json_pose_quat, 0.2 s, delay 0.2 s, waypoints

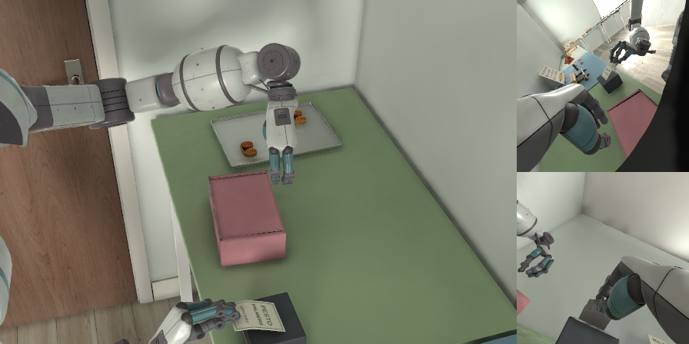R 464 -28 121, 95 27 -15, 16 0 99, 0, tips 21 49 153, 29 64 155, 6 66 154. L 637 309 177, 1 -1 -100, 4 100 -1, 19, tips 21 -38 153, 30 -78 154, 6 -78 154. Base. Camera 361 -823 1154, 15 75 -64, 98 -19 1
{"right": {"position": [0.464, -0.028, 0.121], "rotation": [0.384, 0.470, 0.595, 0.526], "gripper": 0.000, "thumb": [0.021, 0.049, 0.153], "index": [0.029, 0.064, 0.155], "middle": [0.006, 0.066, 0.154]}, "left": {"position": [0.637, 0.309, 0.177], "rotation": [0.004, 0.019, 1.000, -0.003], "gripper": 0.019, "thumb": [0.021, -0.038, 0.153], "index": [0.030, -0.078, 0.154], "middle": [0.006, -0.078, 0.154]}, "base": [0.000, 0.000, 0.000]}

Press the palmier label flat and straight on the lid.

{"right": {"position": [0.470, 0.018, 0.164], "rotation": [0.384, 0.468, 0.596, 0.527], "thumb": [0.022, 0.057, 0.151], "index": [0.029, 0.057, 0.153], "middle": [0.006, 0.065, 0.153]}, "left": {"position": [0.637, 0.310, 0.177], "rotation": [0.004, 0.019, 1.000, -0.004], "gripper": 0.020, "middle": [0.006, -0.078, 0.155]}}
